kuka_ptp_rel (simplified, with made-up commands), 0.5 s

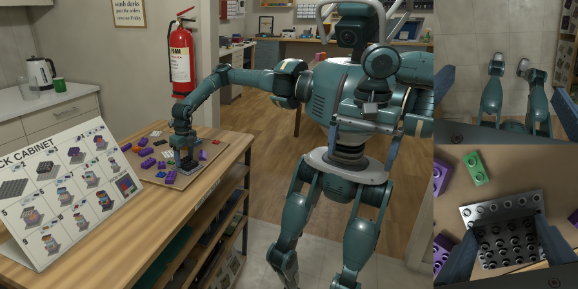R joints 98 98 -115 106 -97 74 98, 315 -515 40, 0 -1 -100, -100 -3 0, 62. L joints 118 40 -93 108 -65 98 -110, 393 140 302, 0 0 -100, 0 -100 0, 110. Torso joints 429. Base. Camera 1041 276 613, -69 -59 -43, -64 77 -1

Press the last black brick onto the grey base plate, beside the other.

R: PTP_REL {A1 -2.11, A2 -1.72, A3 -2.13, A4 -1.99, A5 0.04, A6 -4.28, A7 -0.10}
R: GRIP(52.5)
L: PTP_REL {A1 -0.09, A2 -0.57, A3 -0.09, A4 -0.57, A5 -0.03, A6 0.05, A7 -0.05}
SET_base({forward -0.2, left 0.0, turn_left -0.05})
